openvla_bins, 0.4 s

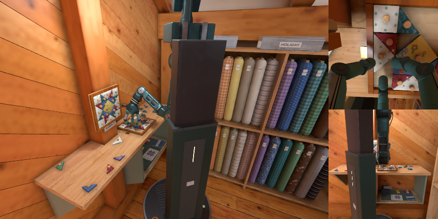R -232 99 1135, -11 89 44, 77 -21 60, 33, tips 0 -25 153, 22 12 152, -21 12 152. Base. Camera 635, 1 -91 -42

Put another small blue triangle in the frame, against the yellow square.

158 140 82 124 101 126 60 128 127 128 128 128 128 128 128 128 128 128 128
